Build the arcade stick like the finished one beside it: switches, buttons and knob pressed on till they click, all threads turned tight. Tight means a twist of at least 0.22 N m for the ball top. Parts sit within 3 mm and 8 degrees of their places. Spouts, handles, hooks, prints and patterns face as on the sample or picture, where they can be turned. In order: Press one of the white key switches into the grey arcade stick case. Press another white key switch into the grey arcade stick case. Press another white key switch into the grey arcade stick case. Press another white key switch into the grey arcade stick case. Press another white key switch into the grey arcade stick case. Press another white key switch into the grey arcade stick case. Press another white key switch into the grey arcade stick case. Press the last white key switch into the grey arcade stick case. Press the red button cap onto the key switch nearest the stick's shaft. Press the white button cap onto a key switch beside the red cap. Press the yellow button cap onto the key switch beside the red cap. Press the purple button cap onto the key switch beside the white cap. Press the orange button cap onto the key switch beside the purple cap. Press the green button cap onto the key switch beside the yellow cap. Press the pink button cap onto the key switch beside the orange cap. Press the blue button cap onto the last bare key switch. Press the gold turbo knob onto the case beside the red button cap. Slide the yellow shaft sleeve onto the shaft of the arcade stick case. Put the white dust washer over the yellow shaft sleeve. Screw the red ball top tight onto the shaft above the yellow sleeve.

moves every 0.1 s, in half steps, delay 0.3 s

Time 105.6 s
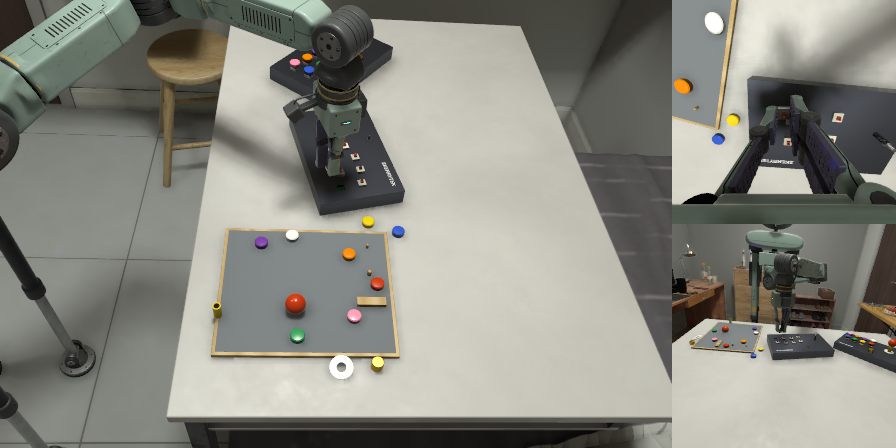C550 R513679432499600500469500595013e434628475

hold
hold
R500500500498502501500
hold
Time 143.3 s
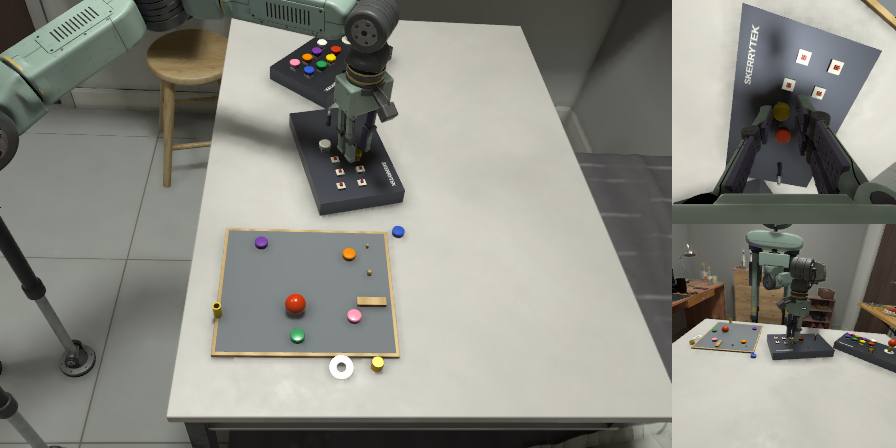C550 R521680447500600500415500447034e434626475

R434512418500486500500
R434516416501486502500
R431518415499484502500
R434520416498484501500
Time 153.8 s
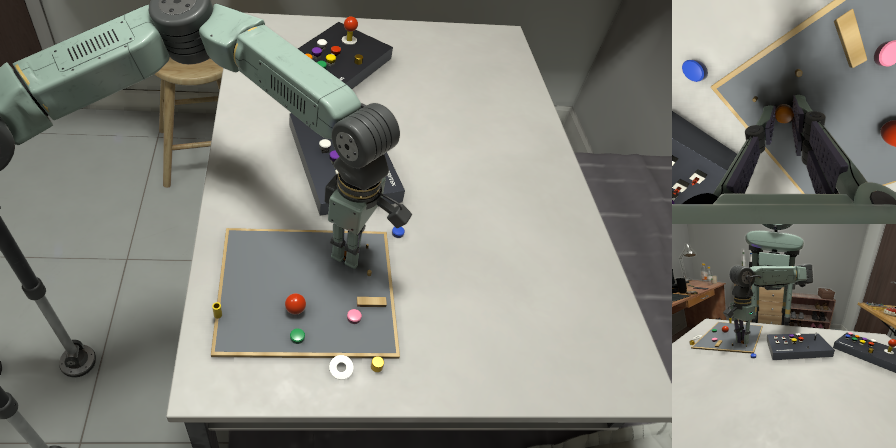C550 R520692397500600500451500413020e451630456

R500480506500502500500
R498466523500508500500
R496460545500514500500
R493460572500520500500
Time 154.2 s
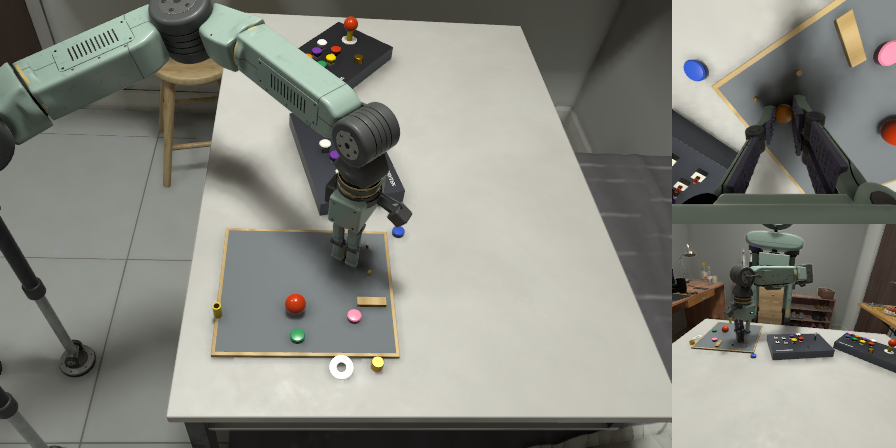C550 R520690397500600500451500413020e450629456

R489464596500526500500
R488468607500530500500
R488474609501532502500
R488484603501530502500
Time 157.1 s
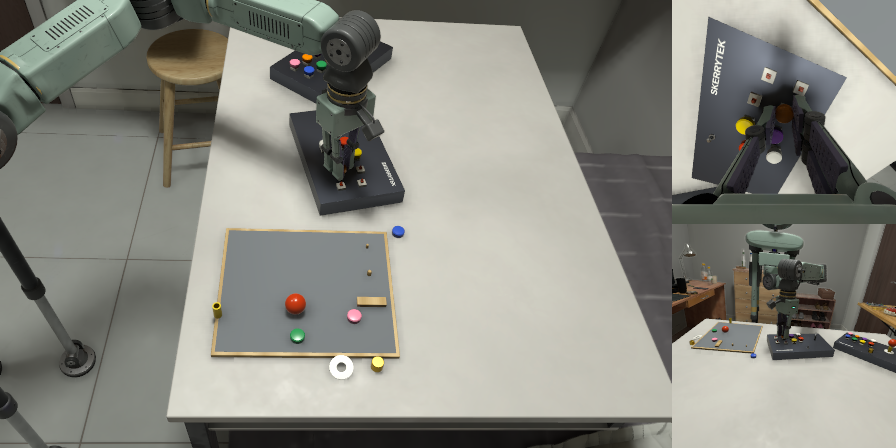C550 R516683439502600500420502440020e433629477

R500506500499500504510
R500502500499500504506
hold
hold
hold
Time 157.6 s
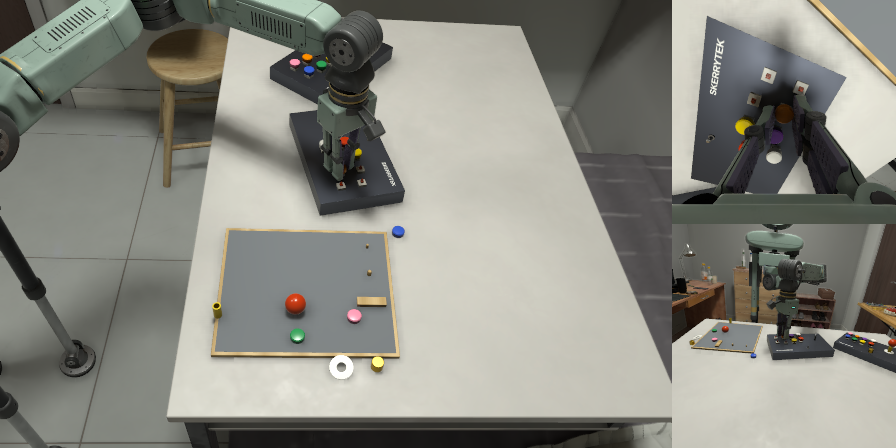C550 R516683439500600500420500440026e434629476

hold
R499492498
R498482494500498500500
R496474476499492498500
R491476453500484500504
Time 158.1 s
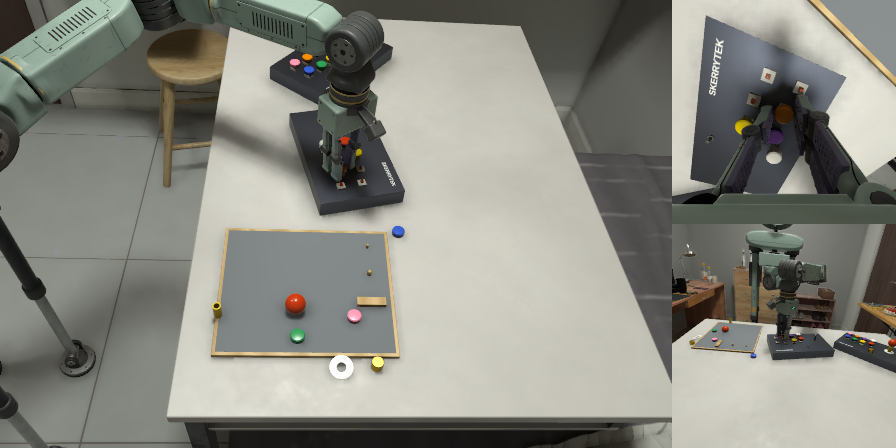C550 R515683439500600500420500440026e434628476

R487484423500476500500
R484496403500468500500
R481502393500464500500
R479504392500464500500
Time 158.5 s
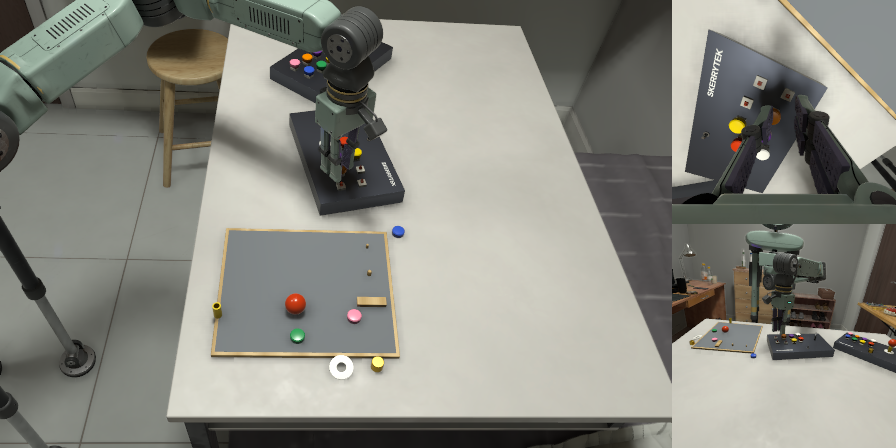C550 R514678429500600500427500432030e435625473

R479506392500464500500
R479508392500464500500
R480508389498462501500
R481508391498464501500
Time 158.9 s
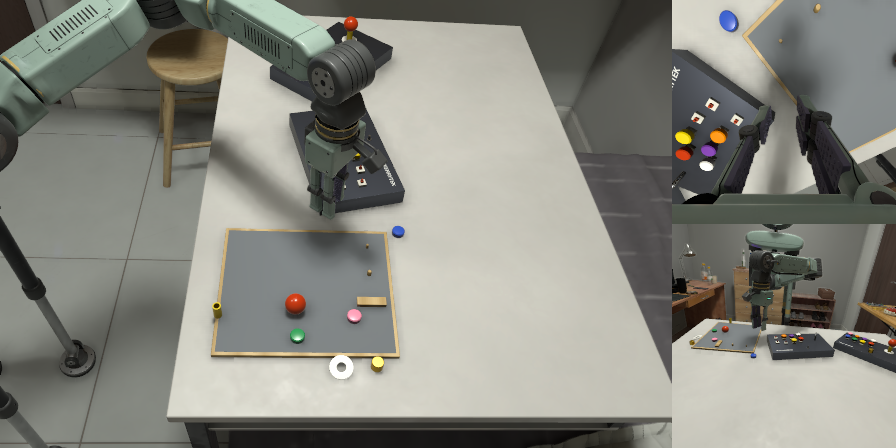C550 R510679407500600500446501416030e441622466

R481506393500464500500e538500442
R480506387500462500500e544520440
R480506387498462501500e543520437
R481510393498464501500e536510434
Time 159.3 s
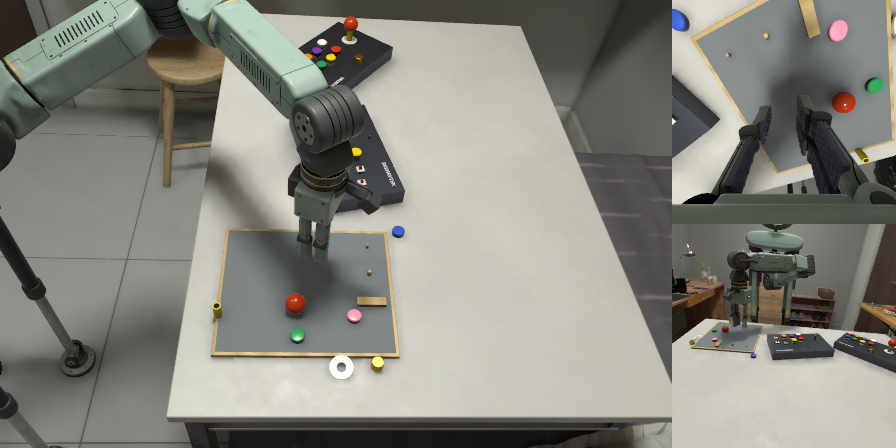C550 R505681382500600501473501404030e448620454

R485516413500470500500
R486522431500476500500
R491524461499486498500
R497520482
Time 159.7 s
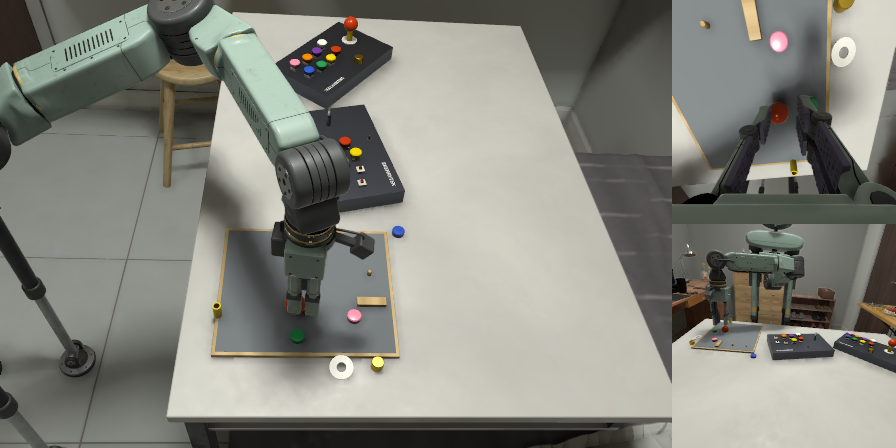C550 R501683363500600500495500400030e456622441

R501512496
R500506500498500501500
R500502500
hold
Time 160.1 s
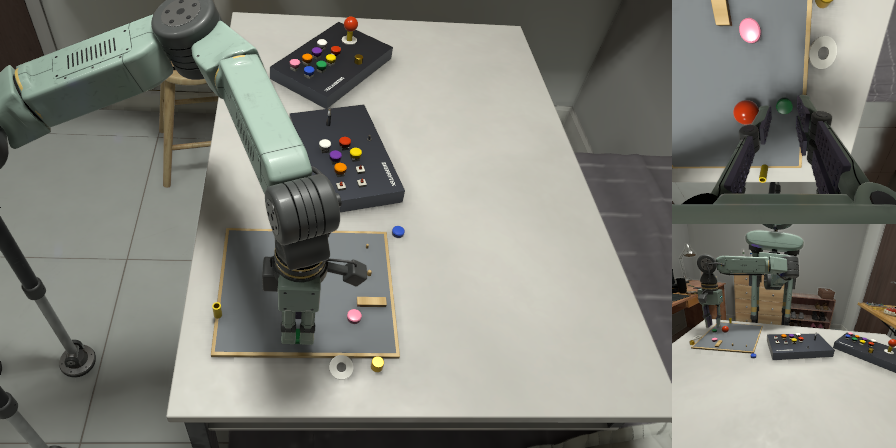C550 R500687357500600500501500400030e457623437

hold
R500504500
R500510500
R498518501
R498522501
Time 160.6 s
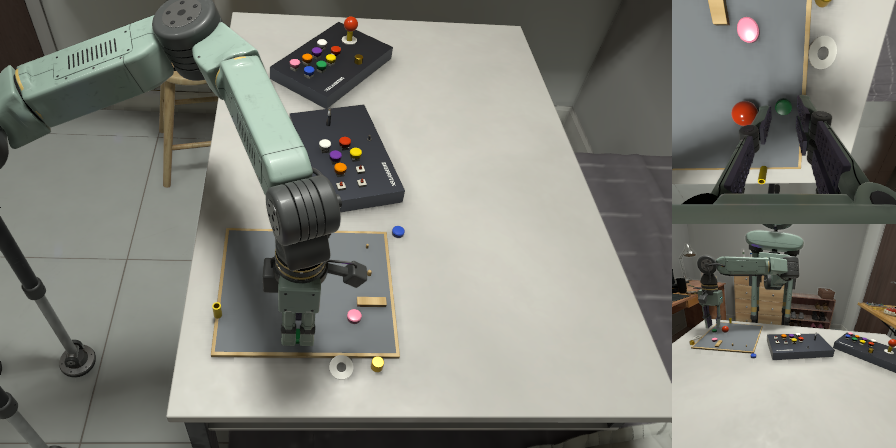C550 R500687357500600500501500400030e457624437

R500520500
R500514500500500500483
R500508500
hold
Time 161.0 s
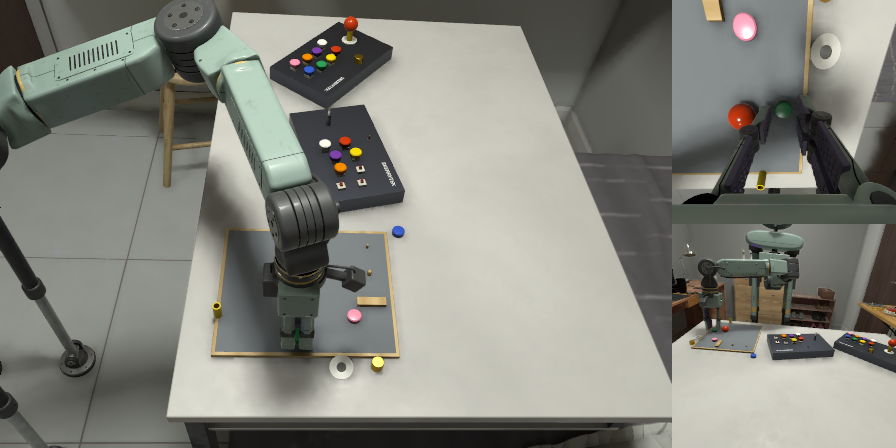C550 R500691357500600500501500400030e458626438

hold
hold
hold
hold
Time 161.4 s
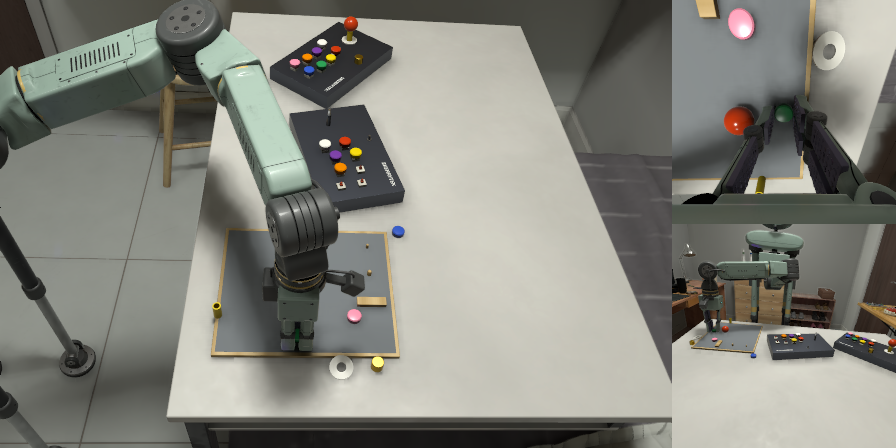C550 R500692357500600500501500400021e458626438

R500492500500500500490
R501480502
R505462511500496500500
R508452523500490500500
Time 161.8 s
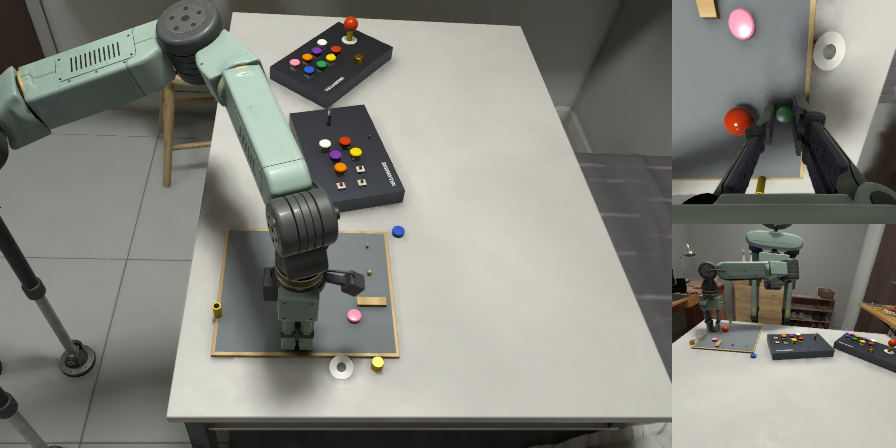C550 R500692357500600500501500400020e458626438

R513456548500482500500
R519468571501474502500
R527480590501466502500
R528490596500464500500
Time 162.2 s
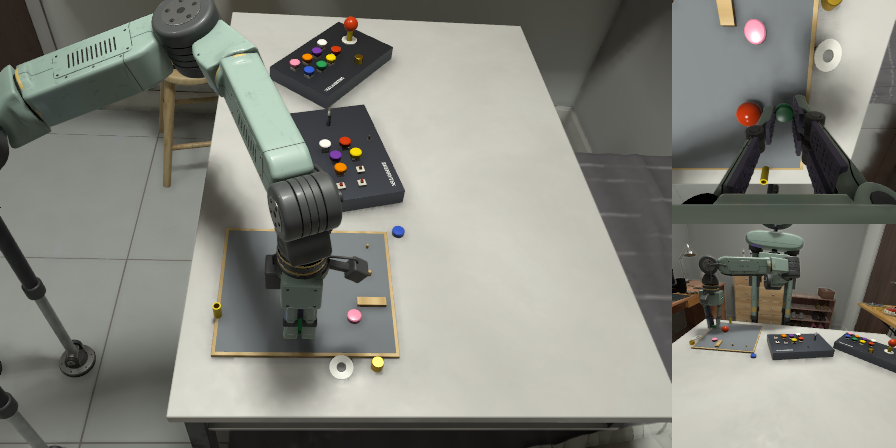C550 R501684361500600500506500400020e456622441

R529494600502464499500
R529494600502464499500
R532494601500462500500
R529496598500462500500
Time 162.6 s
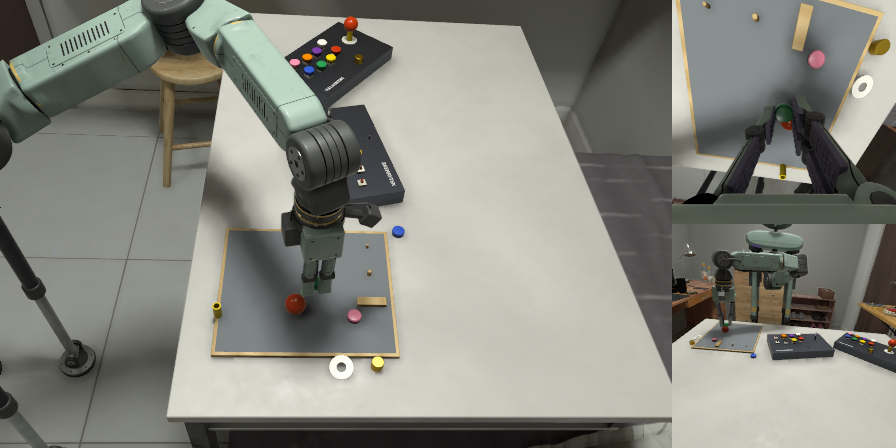C550 R506680379500600499529499404020e450620452

R529496598500462500500
R529496600502464499500
R531496597502464499500
R530494602502462499500
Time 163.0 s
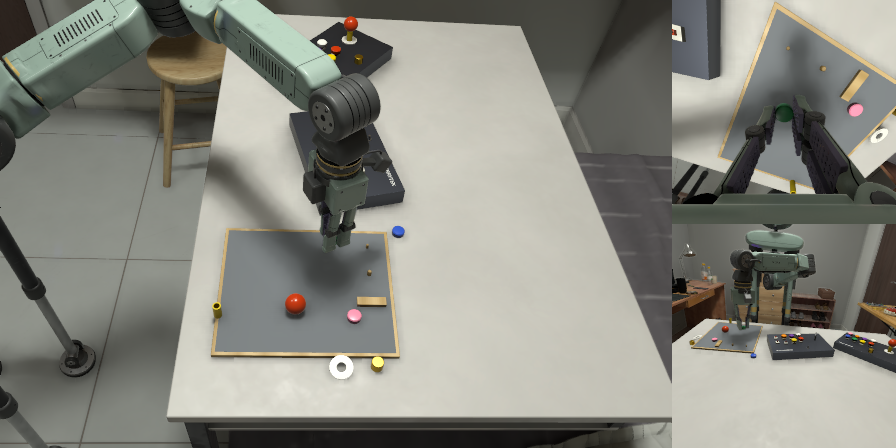C550 R513679400500600499554500416020e444619460

R529494598500462500500
R529496598500464500500
R527500592502466499500
R524502582502470499500
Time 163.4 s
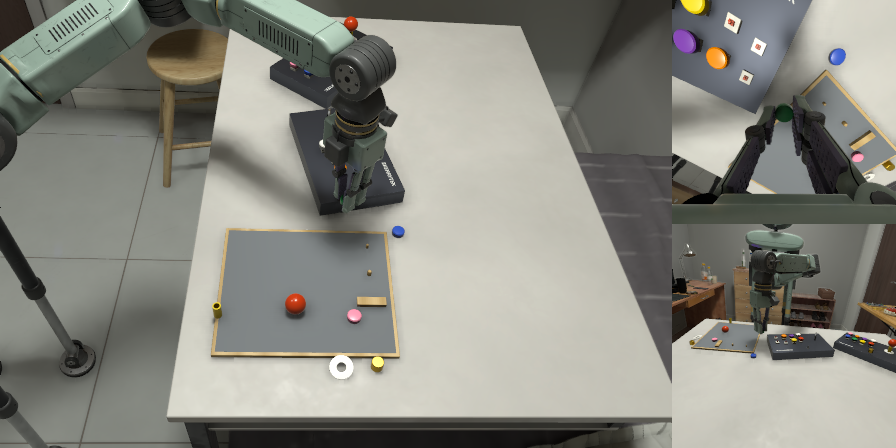C550 R519678421500600500574500433020e440619465

R518504557502478499500
R511504534500486500500
R504502515
hold
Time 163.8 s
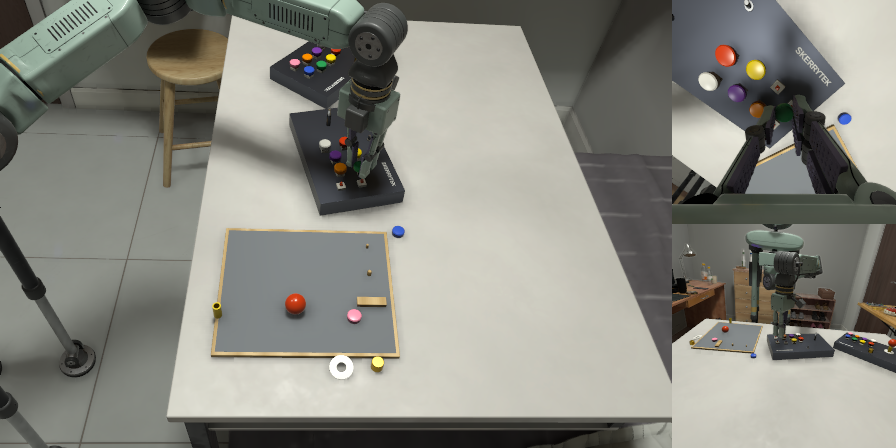C550 R525678439500600500588500452020e439620467

hold
hold
R497510497
R493518496
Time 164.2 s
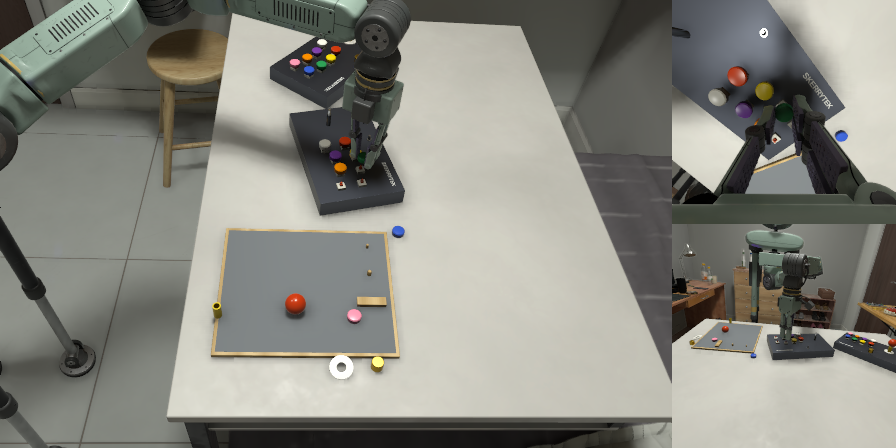C550 R525679442500600500590500456020e439621468

R493522498
R498516501
R500510500
hold
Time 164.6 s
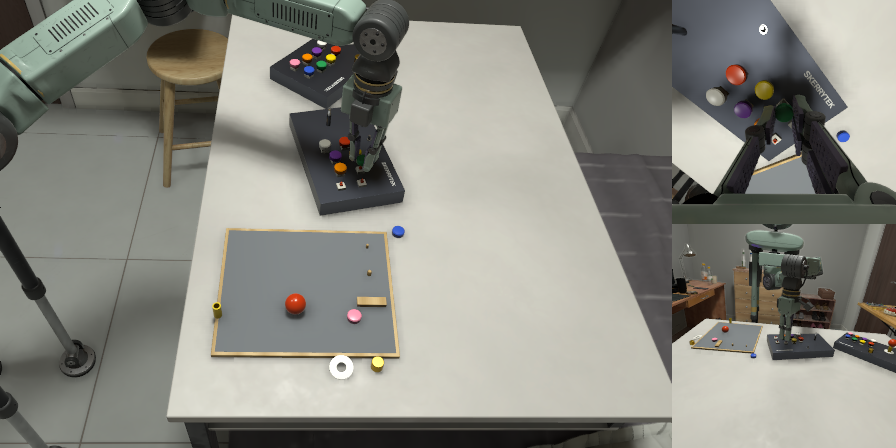C550 R525681441500600500590500456020e438622469

hold
hold
R500508500
R500516500
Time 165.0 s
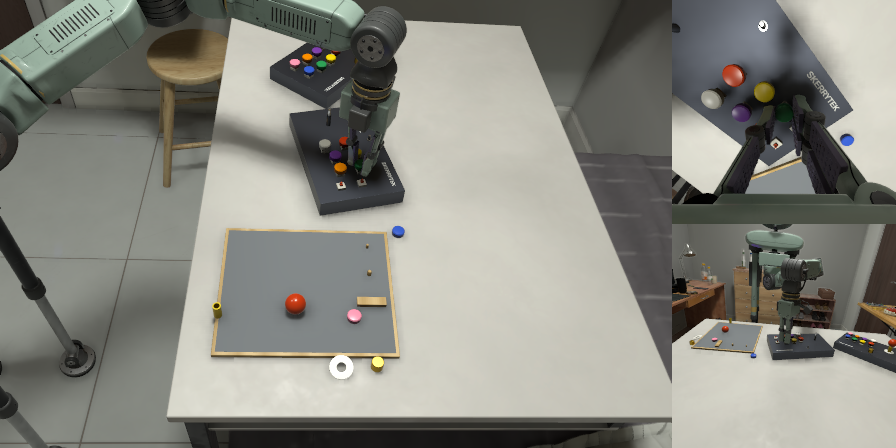C550 R525683441500600500590500456020e438622469

R500522500
R500532500
R500540500
R500546500
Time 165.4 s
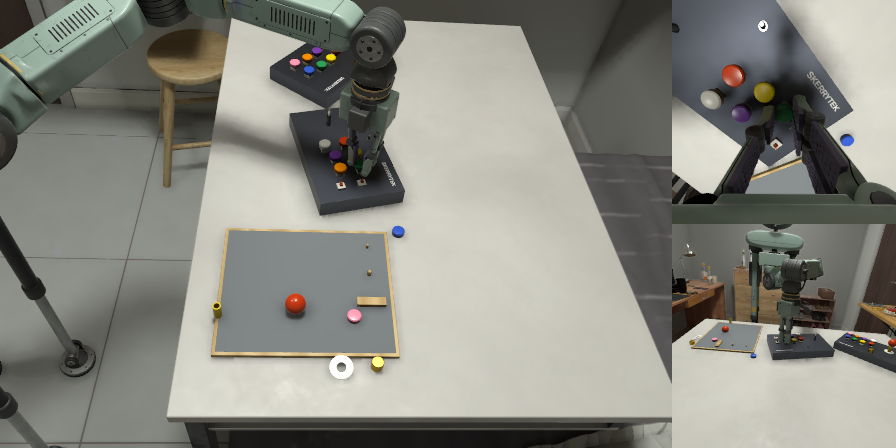C550 R525683441501600500590499456020e438622469

R500546500
hold
hold
R500524500
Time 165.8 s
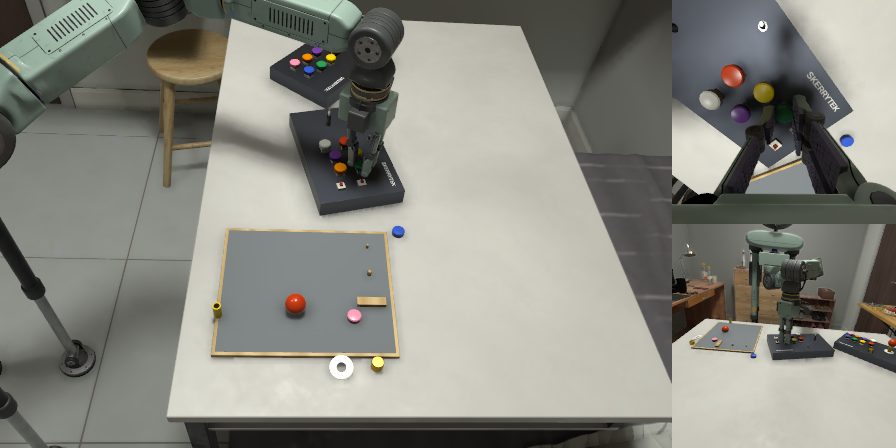C550 R525683441501600500590499456020e438623469

R500506500499500502510
R499502498499500502506
hold
hold
hold
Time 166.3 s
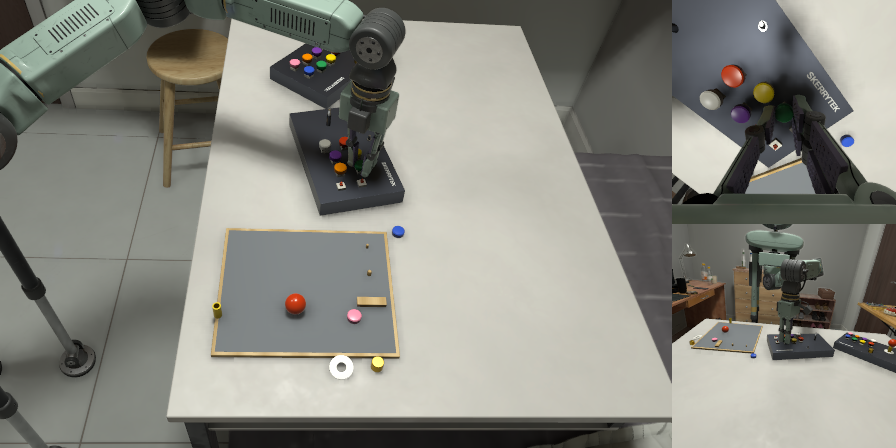C550 R525683441500600500590500456024e438623469

hold
R500490500
R501482496
R500476477502502499500
R498478455502504499508
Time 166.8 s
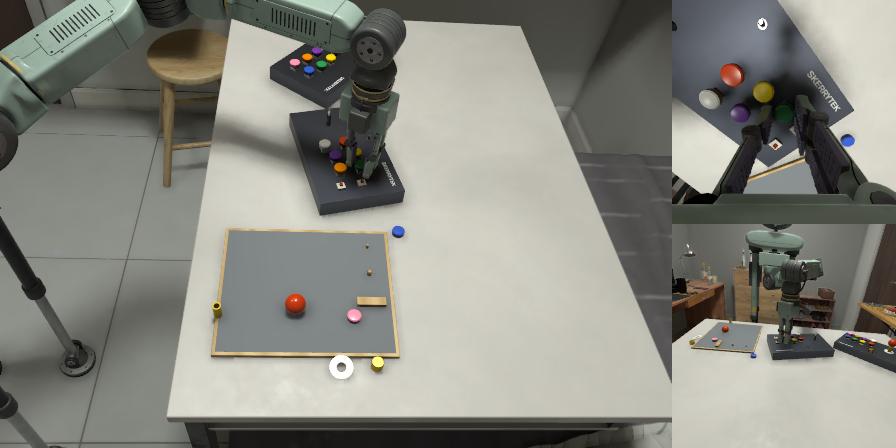C550 R525683441500600500590500456026e438622469

R497486426500504500500
R496498408500504500500
R496508393500506500500
R497512391500508500500
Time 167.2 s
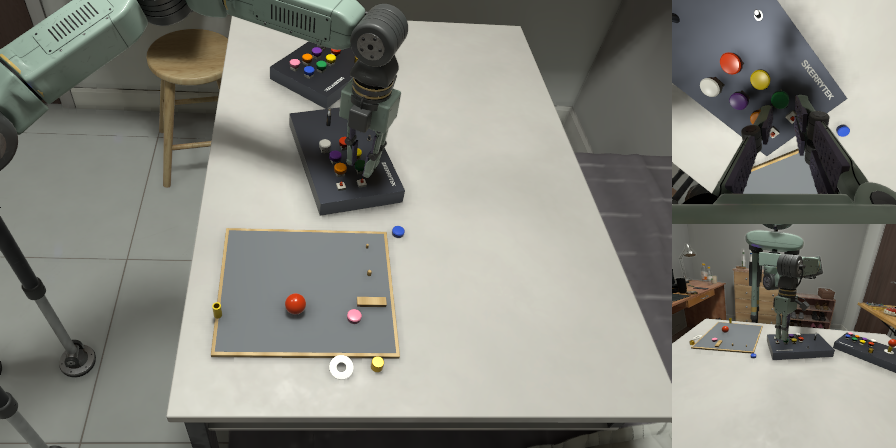C550 R524679435500600500589500454028e440620466

R497514391498508501500
R496516395498506501500
R496516393500506500500
R496516393500506500500
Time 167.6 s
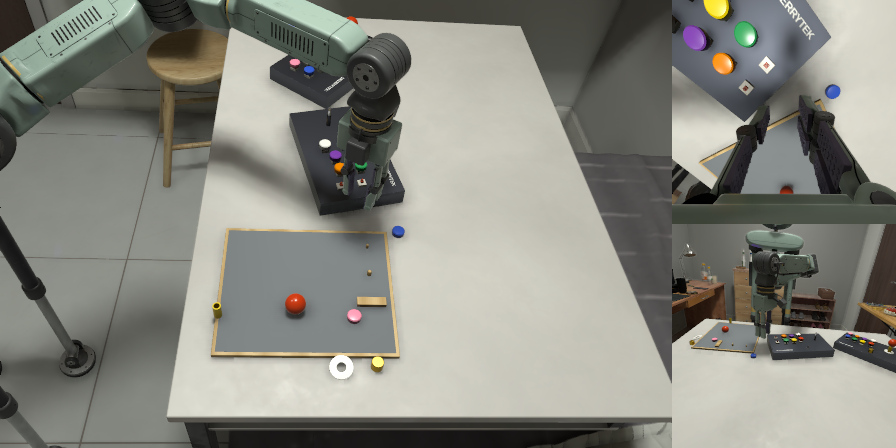C550 R523680413500600500587500450034e446619458

R495516389500508500500
R496516395500506500500
R495514398499506498500
R498512407499506498500
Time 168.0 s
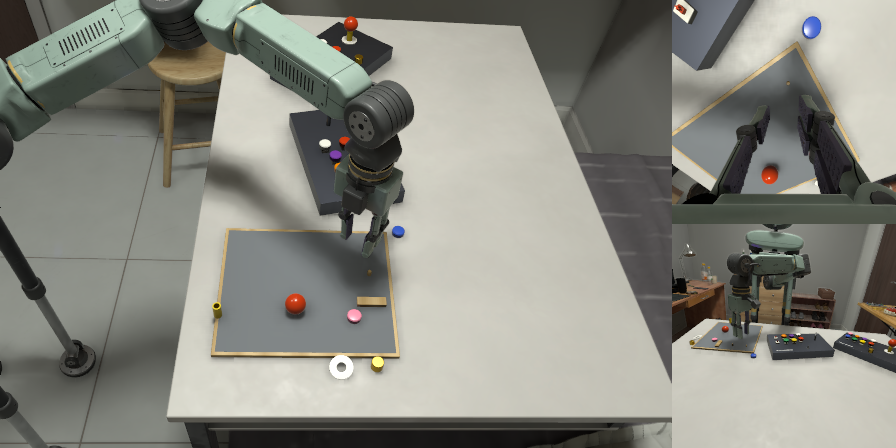C550 R522684388500600500584500446034e453621446

R499508434500506500500
R498506455
R499504480498500501500
hold
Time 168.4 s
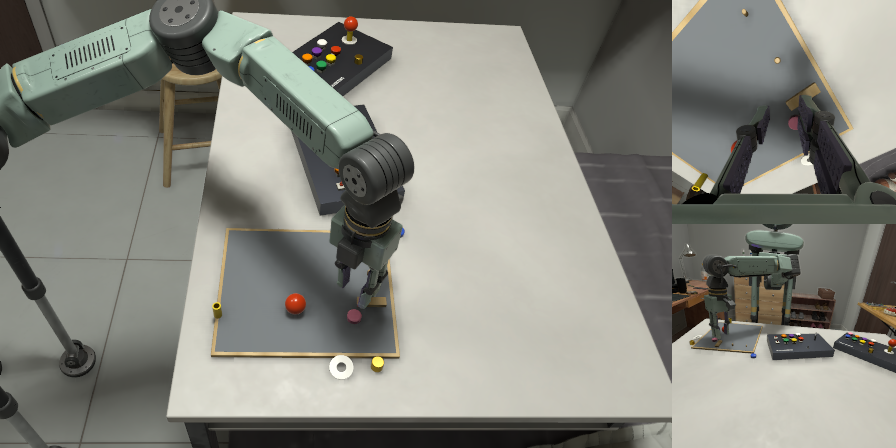C550 R521686371500600501582500443034e458622434

hold
hold
R500504500
R500510500
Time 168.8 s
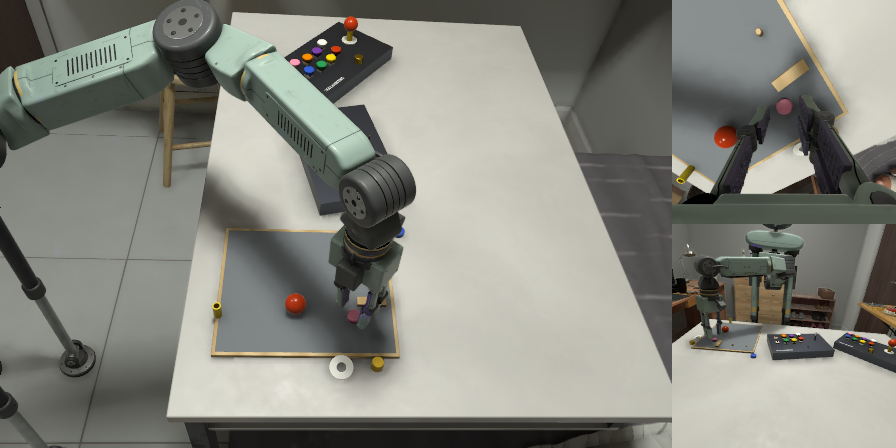C550 R521687367500600500582500442034e459623432

R501518502
R500522500
R500520500
R500514500500500500479
